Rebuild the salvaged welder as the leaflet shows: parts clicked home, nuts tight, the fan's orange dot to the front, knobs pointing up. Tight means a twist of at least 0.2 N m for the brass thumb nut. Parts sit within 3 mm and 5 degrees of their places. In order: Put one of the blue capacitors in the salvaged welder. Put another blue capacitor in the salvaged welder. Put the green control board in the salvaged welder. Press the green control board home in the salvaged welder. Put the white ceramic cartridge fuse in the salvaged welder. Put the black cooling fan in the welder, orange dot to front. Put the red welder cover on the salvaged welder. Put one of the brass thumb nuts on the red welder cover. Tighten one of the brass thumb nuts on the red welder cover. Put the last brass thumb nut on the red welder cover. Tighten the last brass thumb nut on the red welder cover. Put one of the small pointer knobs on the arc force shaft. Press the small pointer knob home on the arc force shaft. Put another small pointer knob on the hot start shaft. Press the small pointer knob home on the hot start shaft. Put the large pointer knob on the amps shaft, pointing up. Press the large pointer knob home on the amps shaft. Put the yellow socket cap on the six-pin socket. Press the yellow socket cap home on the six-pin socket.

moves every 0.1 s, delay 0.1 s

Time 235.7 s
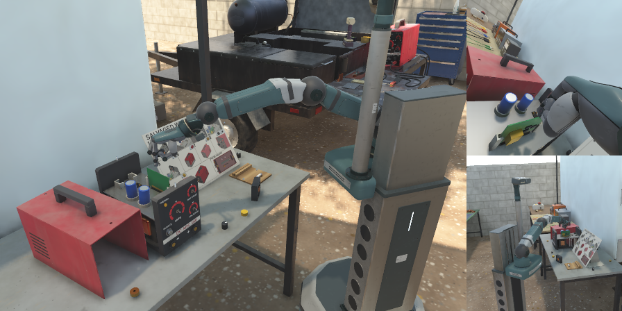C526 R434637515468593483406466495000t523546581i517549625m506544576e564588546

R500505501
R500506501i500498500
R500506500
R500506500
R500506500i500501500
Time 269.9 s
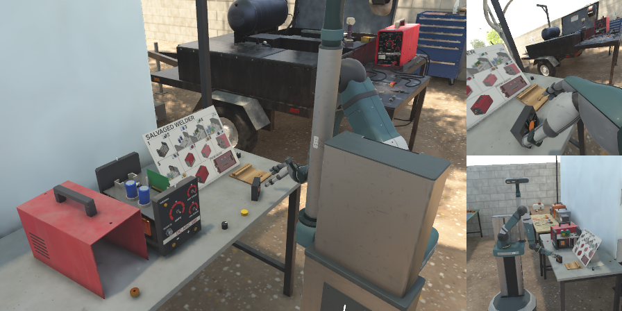C526 R532676554421557523528500596091t515494624i521600625m504600626e577563498

R483512504500497500500
R484511503500497500500
R486510503
R488509503500498500500
R490507502
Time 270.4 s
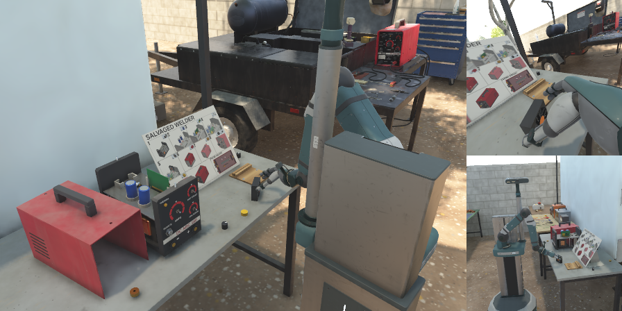C526 R524682556420557519524500597091t515494624i521600625m504600626e572569501

R493505501500499500500
R496503501
hold
hold
Rt500505500i500495500m500496500
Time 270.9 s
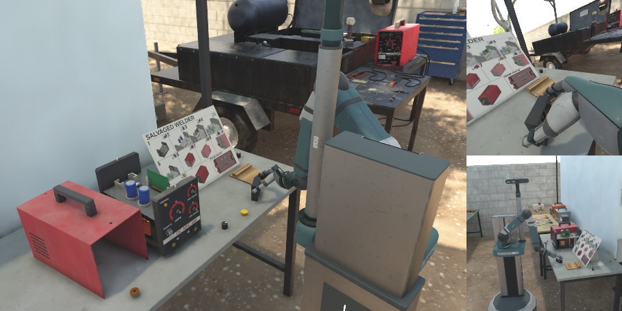C526 R520685557420557518522500598091t515494624i521600625m504600626e569572503

hold
Rt500505500i500496500m500496500
Rt500505500i500496500m500496500
Rt500505500i500496500m500496500
Rt500505500i500496500m500495500
Rt500505500i500496500m500495500
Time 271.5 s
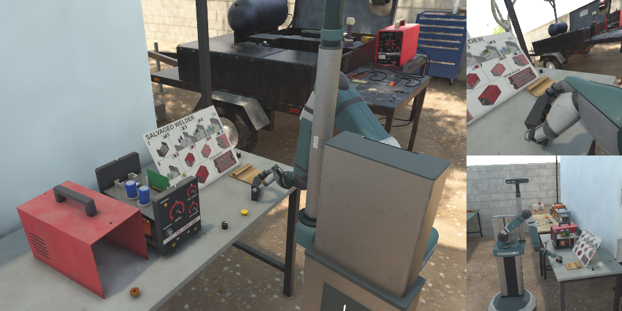C526 R520685557420557518522500598075t516503624i521591626m504593626e569572503

Rt500505500i500496500m500495500
Ri500496500m500495500
Rt500499500i500501500m500499500
Rt500507500i500496500m500498499
Rt500517499i500491500m500496499
R500499500t501523498i499486499m500493499
R500495500
